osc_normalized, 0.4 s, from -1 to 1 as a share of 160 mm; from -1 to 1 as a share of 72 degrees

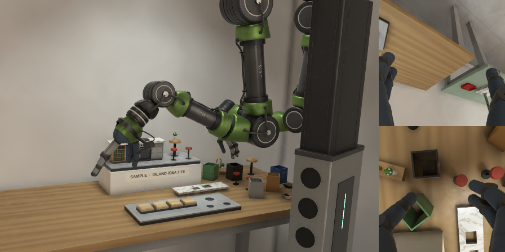R 491 -295 146, -12 -32 -94, -94 33 1, 74, tips 0 -45 146, 12 46 147, -12 46 147. L 263 540 273, 40 7 -91, -17 98 0, 126, tips 0 75 145, 12 -74 147, -12 -74 147. Base. Camera -629 1223 580, 66 -73 -17, -73 -68 4

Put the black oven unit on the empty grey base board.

[0.038, -0.284, -0.100, -0.054, 0.021, -0.004, -0.37, 0.000, 0.000, 0.000, 0.000, 0.000, 0.000, 0.000, 0.000, 0.000, 0.000, -0.002, 0.001, 0.000, 0.000, 0.000, -1.00, 0.000, 0.000, 0.000, 0.000, 0.000, 0.000, 0.000, 0.000, 0.000, 0.000, 0.000, 0.000]
